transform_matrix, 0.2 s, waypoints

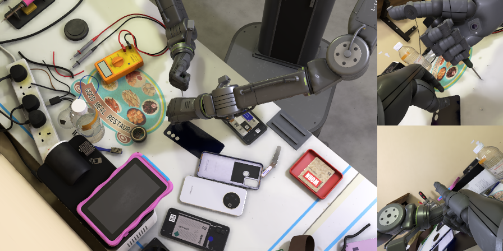R 454 -168 123, 50 86 9, 85 -51 15, 0, tips 59 78 67, 19 36 49, 5 34 43, -10 33 39, -23 30 41. L 507 -202 38, 4 -20 -98, -20 96 -21, 6, tips 12 -26 105, 13 -52 105, 5 -37 62, -8 -34 56, -18 -33 50. Base. Camera 1045 67 1380, -36 -16 -92, -34 94 -3
right matrix: -0.179 0.847 0.501 0.454 0.000 -0.509 0.861 -0.168 0.984 0.154 0.091 0.123; gripper: 0.000; thumb: 0.059 0.078 0.067; index: 0.019 0.036 0.049; middle: 0.005 0.034 0.043; ring: -0.010 0.033 0.039; little: -0.023 0.030 0.041
left matrix: -0.979 -0.199 0.042 0.507 -0.203 0.958 -0.201 -0.202 0.000 -0.206 -0.979 0.038; gripper: 0.006; thumb: 0.012 -0.026 0.105; index: 0.013 -0.052 0.105; middle: 0.005 -0.037 0.062; ring: -0.008 -0.034 0.056; little: -0.018 -0.033 0.050
base: 0.000 0.000 0.000

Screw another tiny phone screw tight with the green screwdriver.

right matrix: -0.179 0.847 0.501 0.454 0.000 -0.509 0.861 -0.168 0.984 0.154 0.091 0.125; thumb: 0.054 0.081 0.067; index: 0.019 0.037 0.047; middle: 0.005 0.037 0.044; ring: -0.010 0.035 0.039; little: -0.024 0.031 0.040
left matrix: -0.979 -0.199 0.042 0.507 -0.203 0.958 -0.201 -0.201 0.000 -0.205 -0.979 0.038; thumb: 0.012 -0.026 0.104; index: 0.013 -0.053 0.105; middle: 0.005 -0.037 0.063
